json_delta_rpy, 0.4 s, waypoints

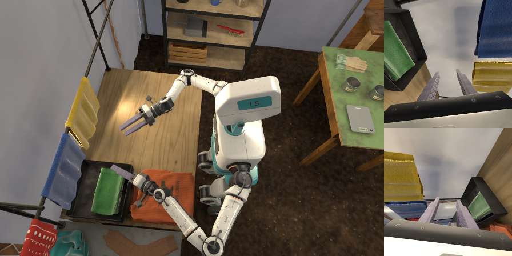R 605 -45 1118, 84 51 -19, -23 1 -97, 53. L 622 163 1117, 84 -51 -21, 23 -3 97, 54. Base. Camera 346 544 2304, -6 -45 -89, -100 3 6

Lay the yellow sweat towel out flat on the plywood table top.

{"right": {"position": {"x": 5.7, "y": -27.9, "z": 25.8}, "rotation": {"roll": -1.3, "pitch": -17.0, "yaw": 1.1}, "grip": 0.44}, "left": {"position": {"x": 5.1, "y": -32.7, "z": 25.0}, "rotation": {"roll": -2.0, "pitch": -16.8, "yaw": -1.8}}, "base": {"forward": 0.2, "left": 0.0, "turn_left": 0.0}}
